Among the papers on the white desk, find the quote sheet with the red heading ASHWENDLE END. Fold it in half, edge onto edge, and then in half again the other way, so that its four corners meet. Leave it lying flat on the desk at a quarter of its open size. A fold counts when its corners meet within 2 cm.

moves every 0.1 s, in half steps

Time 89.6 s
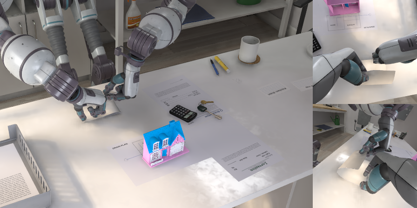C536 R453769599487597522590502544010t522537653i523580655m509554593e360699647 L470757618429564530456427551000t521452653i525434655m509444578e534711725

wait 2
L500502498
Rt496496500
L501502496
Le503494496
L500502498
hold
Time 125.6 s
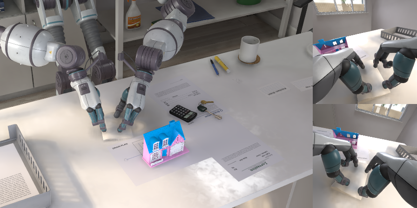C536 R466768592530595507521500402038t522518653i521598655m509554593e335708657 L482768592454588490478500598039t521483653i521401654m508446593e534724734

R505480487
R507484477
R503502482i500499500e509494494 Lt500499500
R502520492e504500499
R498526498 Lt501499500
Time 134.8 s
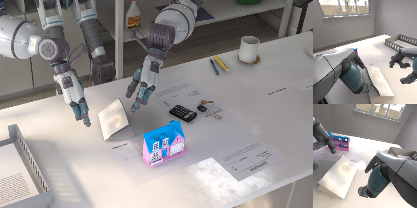C536 R453759586530595508521501402038t521518653i522598655m509555593e325701658 L491746594454588488475500597040t522484653i522401655m508446593e543715736

L457524490
L474536495
R502500498 L490540498
R508506500 L506542501
R516512501500498500500 L516540503
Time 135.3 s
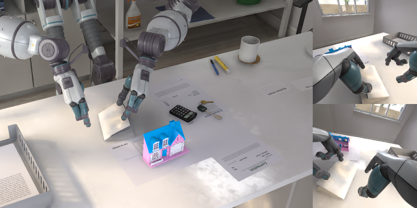C536 R453759586530595508521501402038t521518653i522598655m509555593e326701658 L485755593454588488475500597040t522484653i522401655m508446593e539718734

R524520503500496500500 L519540506
R528524501500494500500 L517540505
R528528501500494500500e524510492 L513536505
R524526501e522508494 L510532502e501506506
R516520501 L508528502
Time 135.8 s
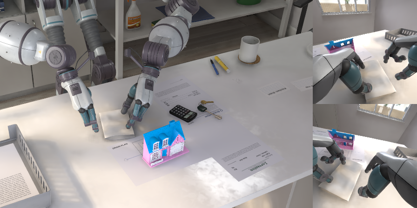C536 R460765586530595509525501403038t521518653i522598655m509555593e332704657 L489765594454588488475500597040t522484653i522401655m508446593e539722737

R508518502 L504522501
R504518501 L500514502
R504514501
R502508500 L500502500
R500506500500498500500
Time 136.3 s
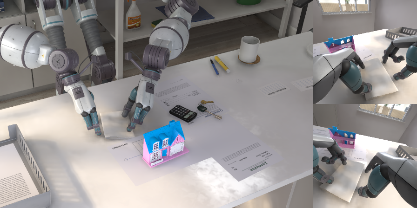C536 R461769587530595509525501403038t521518653i522598655m509555593e333706657 L490768594454588487474501597040t522484653i522401655m508446593e538723737

Li500500499
Ri500501500
hold
hold
L500502498t499500500
hold
Lt499499500i500500501
Ri500502500
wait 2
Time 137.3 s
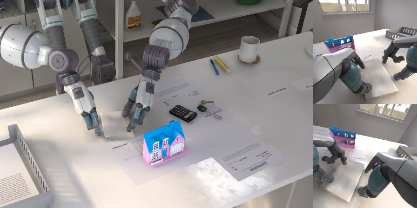C536 R461769587530595508526500403038t521518653i522598654m509555593e333706657 L490768594454588488474500597040t521483653i522401655m508446593e538723737

L500508498
L498512498
L494512499
Ri499501501 L490512498
L487512495i499500499
L485512495
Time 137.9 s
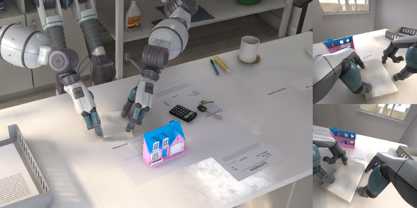C536 R461769587530595508526500403038t521518653i521598655m509555593e333706657 L489768594454588488475500597040t521483653i522401655m508446593e538723737

L485512495
R500506498 L485512495
L485512495
L483512495
Ri500502499 L482512497498498500500
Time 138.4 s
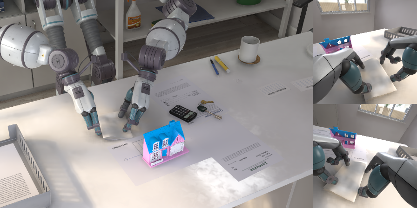C536 R461769587530595508526500403038t521518653i521598655m509555593e333706657 L486768593454588488475500597039t521483653i521401654m508446593e536723735

L484512497i500500501
L489512496
L493512497
hold
Lt501499500i501499500
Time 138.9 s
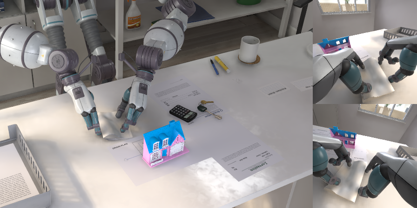C536 R461769587530595509526500404038t521518653i521598654m509555593e333706657 L484768592454588487474500597039t521483653i522401655m508446593e535723735

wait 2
Ri500501501 L492512498500498500500t501500500
L490512498500494500500
Rt501500501 L488512498500494500500
L489512496500494500500
L487512495500494500500
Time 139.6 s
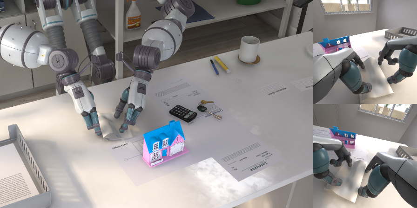C536 R461769587530595508526500403038t522518654i521598655m509555593e333706657 L483768592455588486470501595039t522483653i522401655m508446593e534724735

Rt500500499 L488512498i499500500
L490512498500498500500
Ri500502500
hold
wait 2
L494514499500498500500t499500500
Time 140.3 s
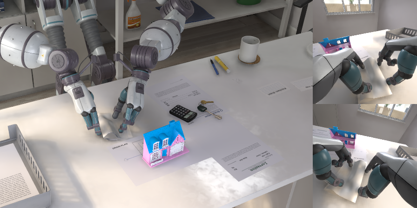C536 R461769587530595508526500403038t521518653i521598655m509555593e333706657 L482768592456588484468501595039t522483653i521401655m508446593e533725735

L494514499498498500500i501500500
L494516499t500500501
Ri500501499 L492516498
L488516498t501501501
L487516495
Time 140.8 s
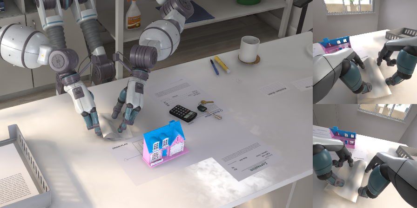C536 R461769587530595509526500403038t521518653i521599654m509555593e333706657 L481768592456588484468501595039t522482653i522401655m508446593e533725735

L487516495
Rt500500501 L487516495t501501500
Ri500500501 L486516497t501501500i499500500
Lt501501500
hold
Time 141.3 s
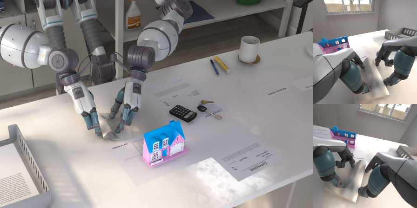C536 R461769587530595509526501404038t521518654i521599655m509555593e333706657 L479768591456588484468501595040t523483653i521401654m508446593e532726734

Rt501500500
hold
R500502498
R498490498501500496500 L496514499498498500500i501501500e500502502
R497476493503500493500i500499500 L496514499498496500500
R498468489506500481500 L496514499500496500500
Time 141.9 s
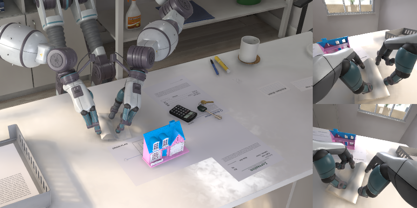C536 R461766586532594510526501404038t522518654i521599655m509555593e332705657 L479768591456588483467502594040t524484653i521401654m508446593e532725734

R502472488508500471500 L496514499500496500500
R508480489508502469500 L498512502500494500500
R518484489507502473500
R530490492505500485500 L500512502500496500500i499500500
R539498497e527506489 L500512502500496500500
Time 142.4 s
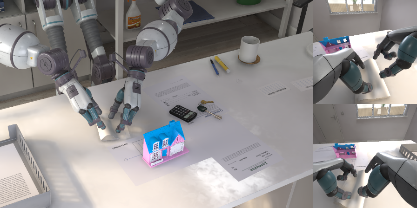C536 R466760584552584515526501403038t522518654i521598655m509555593e330707659 L479768591456588482464501593040t524483653i522401654m508446593e532726734

R543504500e531506488
R535508499 L500512500
R521512498
R508520500
R498522498 L498512500
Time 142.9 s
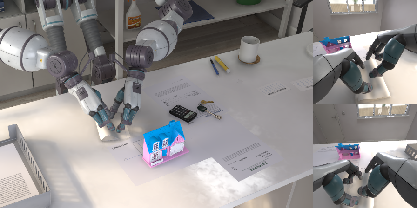C536 R473762584552584515526501404038t522518654i521598655m509555593e336709657 L479768591456588481463501593040t524484653i522401655m508446593e532727735

R494520497
R493516497 Li498499501
R493514497 Lt499500500
R494510497 L500512500
Li499499500
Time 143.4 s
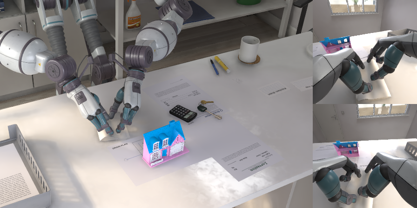C536 R471766584552584515526501403038t522518654i521598655m509555593e335710658 L479768591456588481463502593040t523484653i521402655m508446593e532727735

L500512500
Li499498499
R500502498
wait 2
R501502496
hold
Lt498500500
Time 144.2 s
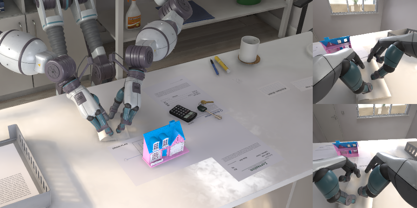C536 R471766584552584515526501403038t522518654i521598655m509555593e335710658 L479768591456588481463501593040t524484653i521401654m508446593e532727735

hold
hold
R496488499
R488472500
R472470499497500507500
R455478500495500517500 Li500498500
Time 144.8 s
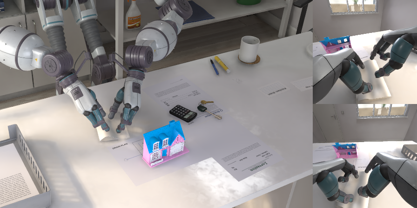C536 R467761584549586514526500403038t522518654i521598655m509555593e332707658 L479768591456588481463501593040t523484653i521401654m508446593e532727735

R447484502496500522500e472464497
R441488499495500524500
R441490501495500524500 L500504500t498500499
R445488500495498524500 L502496500
R465494499497498516500 L502488500
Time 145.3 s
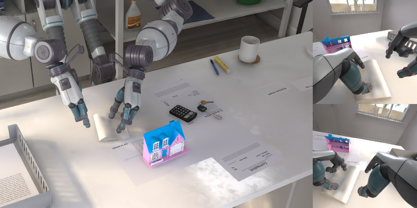C536 R451758583531595509526501403038t522518654i521598655m509555593e325699658 L479767591456588481462501593040t522483653i521400654m508446593e532727735

L502478500i500501500
L508470502502504500500t499500501
L512464500502508500500
L516456501500512500500
R500500500 L520454504500512500500e527468497
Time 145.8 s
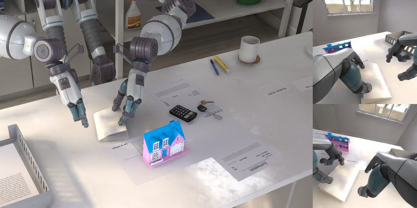C536 R451758583530595509526501404038t522518654i521598655m509555593e324699658 L482758592455588485468501595040t521484653i521401654m508446593e535723734

L529456506500512500500
L537462507500510500500
L553472512500506502500
L566480517
L574484518
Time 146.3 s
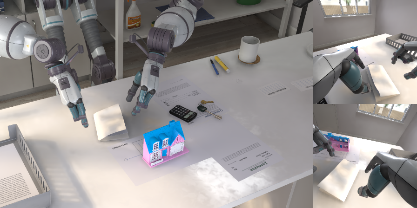C536 R451758583530595509526501403038t522518654i521598655m509555593e324699658 L495750595454588487474501597040t521483654i521401654m508446593e543717737

L570484518e536484525
L545490511
hold
hold
hold
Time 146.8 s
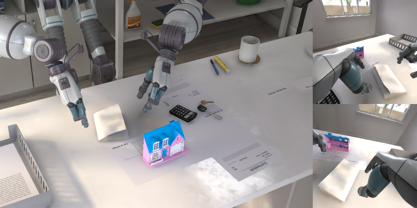C536 R451758583530595509526501404038t522518654i521598655m509555593e324699658 L503748597454588487474501597040t521483654i521401654m508446593e548715741

hold
hold
R500498502 L500500502
hold
hold
hold
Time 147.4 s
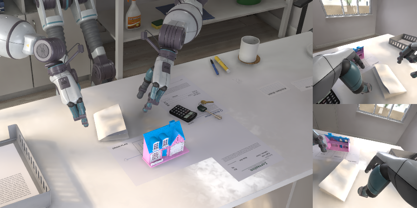C536 R451757584530595509526501403038t522518654i521598655m509555593e324699658 L503748597454588487474501597040t521483654i521401654m508446593e548715741

L469506494
L435512487500502500500
L418514484
L422512483500502498500
L425516486e466506473
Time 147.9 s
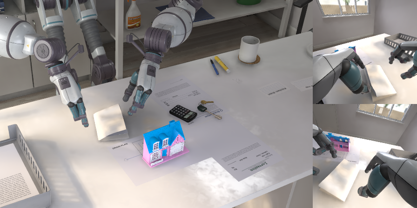C536 R451758584530595509526501404038t522518654i521598655m509555593e324699658 L488751594454588488475500597040t521483654i521401654m508446593e541717736

R500502502 L433520487500502500500
R505508505500502500500 L453528491500504500500
R510518510 L474538495498506500500
R516526513500502500500 L492542498498506500500
R519532516 L500544500
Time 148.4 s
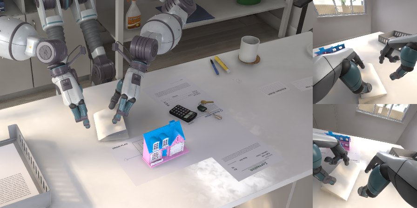C536 R452761585530595509525501403038t522518654i521598655m509555593e325701658 L477759592454588489479501598040t521483654i521401654m508446593e535721732

R518532514500502500500 L502538500500502502500
R512528511 L504534503
R509522508e509504498 L504528501
R505518505 L502524500
R504514501 L500512500
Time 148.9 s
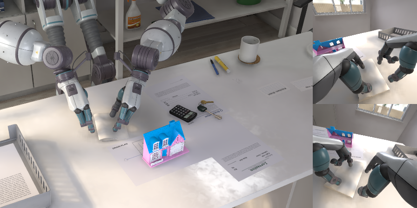C536 R456768588530595508524501403038t522518654i521598655m509555593e328704659 L478767592453588490480501598040t521484654i521401654m508446593e533724733

R504516501
hold
R500506500 L500504500
Ri500501500
Lt500500499
hold
R500506500503500496500 L498508498
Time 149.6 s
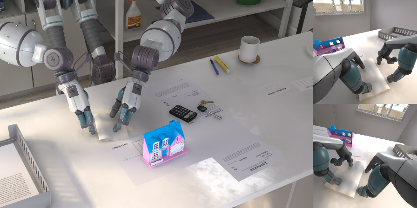C536 R456769588530595508524500403038t522518654i521597655m509555593e328705659 L478768593453588490480501598040t522483653i521401654m508446593e533724733

R498506500503500493500i500502500 L496512499498498502500t499500500
R498506500503500493500 L494514499497498504500
R498508498503500493500 L492516498497498504500
R500506498503500494500 L487518495500496502500e496506501
R500506498 L484518497500494502500
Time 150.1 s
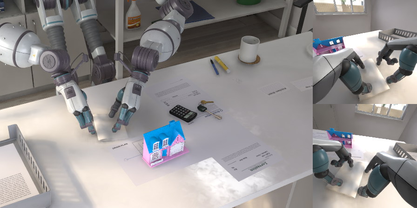C536 R456769588536593509524500403038t522518654i521598654m509555593e326705660 L477768592452587488478501598040t522484653i521401654m508446593e533725734

L484516497498494502500
L486516497497496504500t499499501
L484518497497496504500
Rt499500499 L484518497497496504500
L482518497498494502500
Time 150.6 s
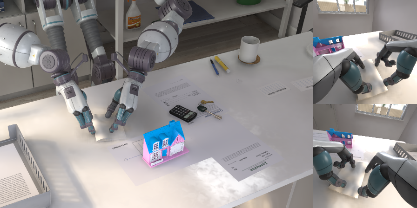C536 R456769588536593509524500403038t521518653i521598654m509555593e326705660 L474768592449585486475501597039t522483653i521401654m508446593e531726734

L485518495498494502500t498500500
hold
hold
Rt501500501 L494516499
hold
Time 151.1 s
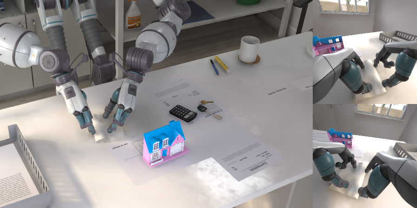C536 R456769588536593509524500403038t521517653i521598654m509555593e326705660 L473768591449585485473501596039t522483653i521401654m508446593e530727734

Rt501501501 Li500501501
L492516498498500502500
Ri500500501 L488518498
L486518497498500502500
Rt501500500 L486518497497498504500
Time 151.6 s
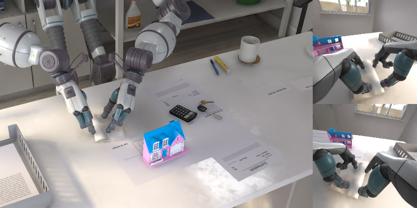C536 R456769588536593509524500403038t521518654i521598655m509555593e326705660 L471768591448584484473501596039t521483653i521401655m508446593e530728734

L487518495t498500500
L487518495498500502500i501500499
hold
Rt502500499i500501499
hold
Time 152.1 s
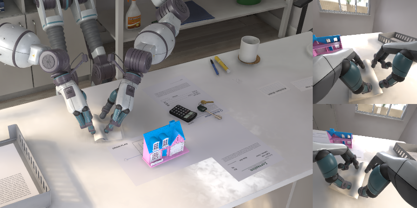C536 R456769588536593509524500403038t521517653i522598655m509555593e326705660 L470768590446583484473501596039t522483653i522401654m508446593e529728733

Ri499501499 Li500501500
Rt502501500
L496520499
L496522499500500500500t498500500
L494524499
L492524498
Rt501502501i500500501 L490524498498500502500t498500500
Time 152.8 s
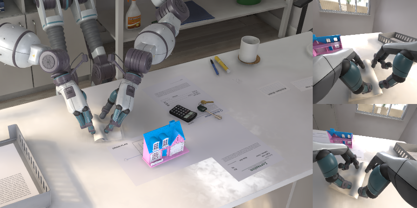C536 R456769588536593509524500403039t522517653i521599654m509555593e326705660 L470768590446583484473501596039t523483653i522401654m508446593e529728733

L488524498
L488524498i500501501
L488524498500500502500i499501501
hold
hold
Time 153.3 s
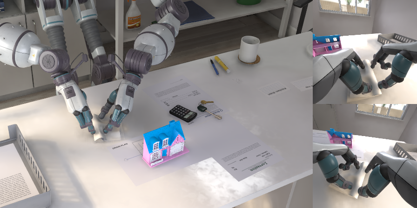C536 R456769588536593509524500403038t521518654i521598655m509555593e326705660 L469768590444581483473502596039t522483653i521401655m508446593e528729734

L488526498
L486526497t499500501
Rt502501499 L486526497
L486526497
Ri501500499 Lt499501500
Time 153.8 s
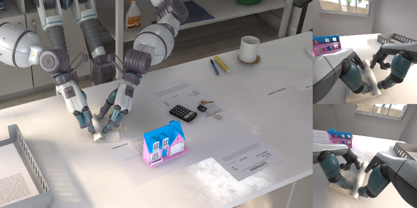C536 R456769588536593509524500403038t521518653i521598655m509555593e326705660 L468768590444581483473502596039t523483654i521402655m508446593e527729733

Li501500500
Li501499500
Lt499500500
L490524500
L494518501i500499500
Ri500499501 L496510501
L500504500
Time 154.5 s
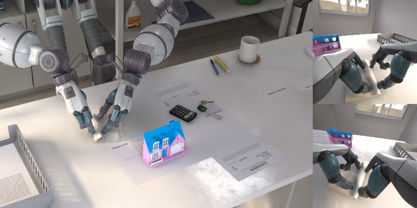C536 R456769588536593510524501403039t522517653i522598654m509555593e326705660 L468768590444581483473501596039t523483653i522400655m508446593e528729733

L502496500
L504484501502500498500
Rt500502501i500501500 L506472501503500496500t500501500
Rt499500501i500502500 L514464503501502494500t499500500i500501500e520474494
L522462504502502492500
